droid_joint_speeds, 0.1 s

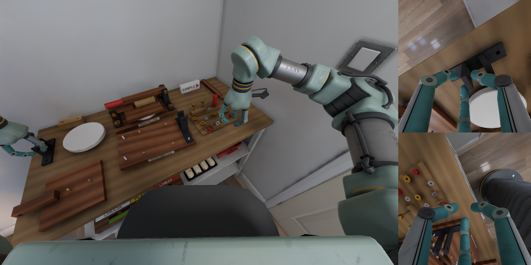R joints 90 33 -77 106 -135 128 53, 483 -139 175, 4 -2 -100, -90 43 -5, 28, tips 0 -22 146, 19 11 147, -19 11 146. L joints 85 71 -94 45 -115 98 -26, 428 703 59, 1 0 -100, 87 50 1, 28, tips 0 22 146, 19 -11 147, -19 -11 147. Torso joints 383. Base. Camera 103 1 553, 64 -1 -77, -1 -100 0

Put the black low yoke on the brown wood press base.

[0.00, 0.00, 0.00, 0.00, 0.00, 0.00, 0.00, 0.81, 0.000, 0.000, 0.000, 0.000, 0.000, 0.000, 0.000, 0.000, 0.000, 0.00, 0.00, 0.00, 0.00, 0.00, 0.00, 0.00, 0.84, 0.000, -0.038, 0.001, -0.043, 0.021, -0.001, 0.043, 0.021, -0.001, 0.000, 0.000, 0.000, 0.00]
